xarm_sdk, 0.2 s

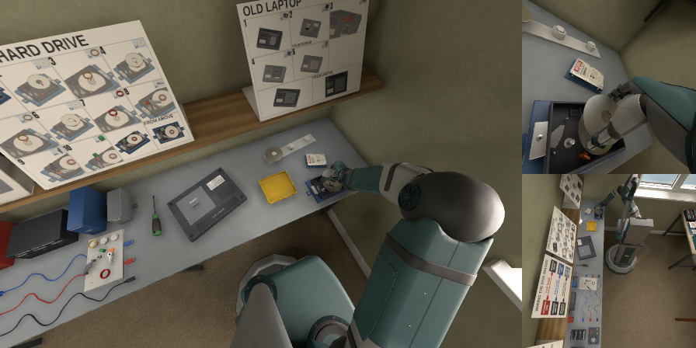R 421 456 62, 3 2 -100, 63 77 3, 91, tips 16 -7 125, 21 99 126, 4 100 125. Base. Head 68 62. Camera -35 232 801, 18 43 -88, 93 -38 0
arm.set_servo_cartesian([420.5, 455.7, 62.0, 178.1, 0.4, 140.7])
arm.set_gripper_position(809)
arm.move_thumb(15.8, -6.8, 124.5)
arm.move_index(21.2, 99.2, 125.9)
arm.move_middle(4.1, 99.9, 125.0)
base.move(0.0, 0.0, 0.0)
head.move(67.9, 62.0)

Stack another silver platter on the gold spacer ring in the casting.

arm.set_servo_cartesian([426.6, 441.4, 60.8, 178.7, 0.7, 139.6])
arm.set_gripper_position(775)
arm.move_thumb(15.9, -4.4, 125.1)
arm.move_index(21.1, 97.5, 126.3)
arm.move_middle(4.1, 98.7, 125.1)
base.move(0.1, 0.0, 0.0)
head.move(67.8, 62.0)
